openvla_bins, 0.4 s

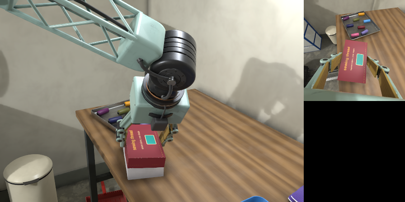R -25 109 785, -19 54 82, 98 2 21, 103. Base. Camera 484, 1 -92 -38

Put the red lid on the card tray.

126 129 130 129 129 125 148 128 128 128
